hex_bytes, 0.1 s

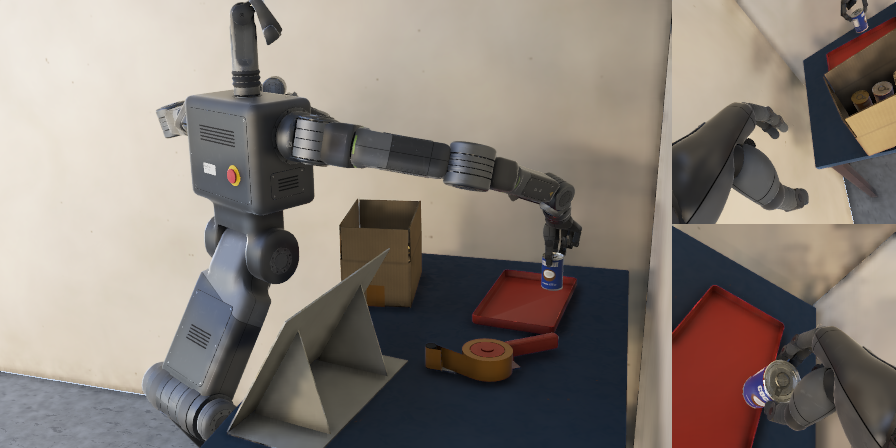R 515 684 1838, -6 100 0, 54 3 84, 45, tips 15 16 124, 24 76 125, 6 76 125, -10 40 61, -21 40 55. L -56 478 2285, 17 98 -1, -98 17 7, 75, tips 15 -2 124, 24 -92 125, 6 -91 125, -10 -40 66, -21 -39 59. Base. Camera 1592, -1 30 95, 100 4 0

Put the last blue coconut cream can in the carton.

8147F569C8098077C8AD88008008008008008008008008008008008007FB8007F380080080080080080037D800800800800800800800800800800800800800800800800800800
